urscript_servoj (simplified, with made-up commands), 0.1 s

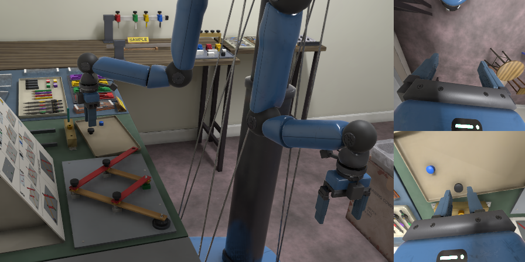R joints 36 -2 101 0 -99 -29, 359 -416 859, 0 0 -100, 12 99 0, 36. L joints 90 -10 123 0 -113 -20, 80 498 938, 0 0 -100, -94 34 0, 94. Torso joints 770. Base. Camera 925 1015 1604, -53 -72 -45, -82 56 7
right: servoj([0.6250, -0.0332, 1.7575, 0.0007, -1.7297, -0.5057])
right: rq_move(156)
left: servoj([1.5700, -0.1675, 2.1421, -0.0003, -1.9743, -0.3509])
left: rq_move(0)
set_torso([0.770])
set_base([0.000, 0.000, 0.0000])

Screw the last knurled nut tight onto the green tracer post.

right: servoj([0.6299, -0.0309, 1.7450, -0.0013, -1.7183, -0.5318])
set_base([0.000, 0.000, 0.0001])
